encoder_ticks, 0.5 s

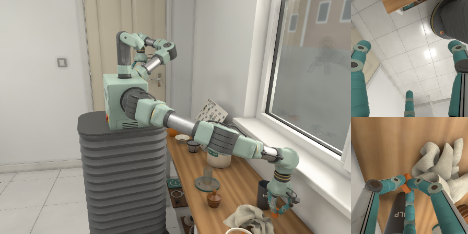R joints 78 55 -101 55 -107 81 14, 535 -527 71, 0 0 -100, -80 60 0, 12, tips 0 -17 146, 3 2 144, -18 12 146. L joints 119 12 66 102 -78 -124 10, 222 563 467, 0 0 -100, 0 -100 0, 142, tips 0 82 147, 71 -41 147, -71 -41 147. Torso joints 379. Base. Camera -133 -1144 740, 32 89 -32, 94 -34 2
2932,2668,901,2676,830,2969,2205,12,0,-17,146,3,2,144,-18,12,146,3397,2190,2794,3205,1161,636,2165,142,0,82,147,71,-41,147,-71,-41,147,379,0,0,2048

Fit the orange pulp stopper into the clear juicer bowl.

3105,2783,868,3018,740,3095,2487,0,0,-9,143,-2,-2,141,-8,3,141,3397,2189,2794,3205,1161,636,2166,142,0,82,147,71,-41,147,-71,-41,147,379,0,0,2048
